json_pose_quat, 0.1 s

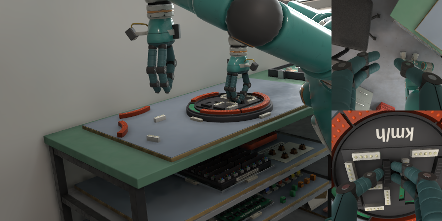R 404 -212 55, 3 5 -100, 50 86 6, 11, tips 0 -14 145, 12 15 147, -12 14 147. L 450 345 239, 1 5 -100, 0 -100 -5, 24, tips 0 21 145, 12 -20 146, -12 -20 146. Base. Camera 85 1278 463, 35 -89 -27, -94 -34 -9
{"right": {"position": [0.404, -0.212, 0.055], "rotation": [0.010, 0.259, 0.966, 0.028], "gripper": 0.011, "thumb": [0.000, -0.014, 0.145], "index": [0.012, 0.015, 0.147], "middle": [-0.012, 0.014, 0.147]}, "left": {"position": [0.450, 0.345, 0.239], "rotation": [0.025, -1.000, -0.001, -0.003], "gripper": 0.024, "thumb": [0.000, 0.021, 0.145], "index": [0.012, -0.020, 0.146], "middle": [-0.012, -0.020, 0.146]}, "base": [0.000, 0.000, 0.000]}

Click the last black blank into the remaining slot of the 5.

{"right": {"position": [0.403, -0.213, 0.054], "gripper": 0.016, "thumb": [0.000, -0.017, 0.145], "index": [0.012, 0.016, 0.146], "middle": [-0.012, 0.017, 0.146]}, "left": {"gripper": 0.023}}
